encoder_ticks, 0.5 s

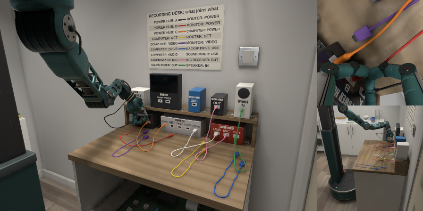R joints -23 43 53 -44 -84 -94, 634 142 35, 16 0 -99, -49 87 -8, 0, tips 0 -9 136, 4 2 132, -8 5 136. Torso joints 651. Base. Camera -258 -480 430, 85 46 -26, 47 -88 -2
1787,2541,2652,1552,1096,977,0,0,-9,136,4,2,132,-8,5,136,651,0,0,2048

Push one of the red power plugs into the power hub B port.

1790,2558,2622,1550,1109,988,19,0,12,117,-18,-10,109,19,-10,106,651,0,0,2048
